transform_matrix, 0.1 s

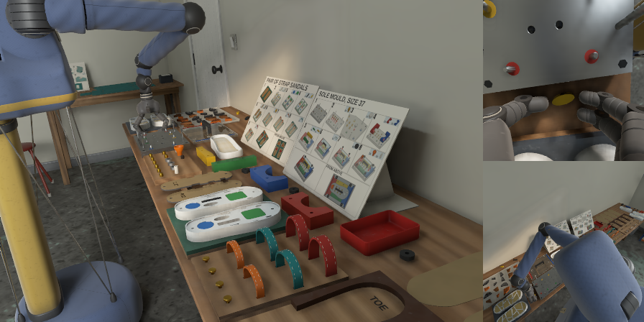R 512 131 -14, 0 0 -100, -93 36 0, 47, tips 0 -36 159, 15 34 160, -15 34 160. Base. Camera -34 -1858 474, 43 84 -32, 87 -48 -9
matrix: -0.364 -0.931 0.004 0.512 -0.931 0.364 -0.005 0.131 0.003 -0.005 -1.000 -0.014; gripper: 0.047; thumb: 0.000 -0.036 0.159; index: 0.015 0.034 0.160; middle: -0.015 0.034 0.160
base: 0.000 0.000 0.000

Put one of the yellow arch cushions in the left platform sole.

matrix: -0.364 -0.931 0.004 0.512 -0.931 0.364 -0.004 0.131 0.003 -0.006 -1.000 -0.018; thumb: 0.000 -0.035 0.160
